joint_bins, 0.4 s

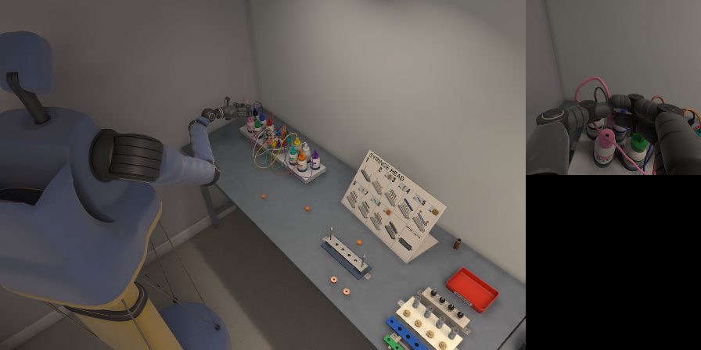R joints 38 1 -39 56 65 -37 97, 1089 -224 209, 74 -61 -28, -61 -79 9, 0, tips 0 -12 160, 15 4 158, -15 11 160. Torso joints 927. Base. Camera -585 -845 1402, 67 24 -70, 23 -97 -10

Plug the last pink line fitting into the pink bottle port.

128 125 129 116 124 137 141 0 128 125 131 128 131 130 128 131 130 128 128 128 128
